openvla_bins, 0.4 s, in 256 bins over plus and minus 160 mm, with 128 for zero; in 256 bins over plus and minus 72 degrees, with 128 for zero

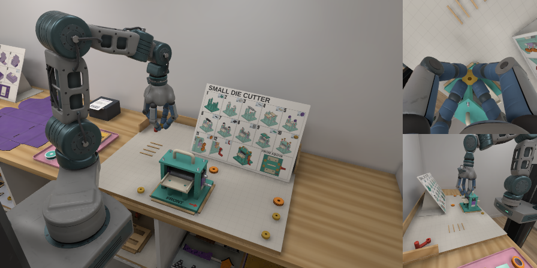R -148 -37 1015, -3 84 53, 95 19 -25, 18, tips 0 -19 156, 19 0 156, 0 18 156, -19 0 156. Base. Camera 711, 5 -85 -52

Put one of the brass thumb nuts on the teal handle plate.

121 170 59 128 119 123 6 128 128 128 128 128 128 129 128 128 127 128 129 128 128 128
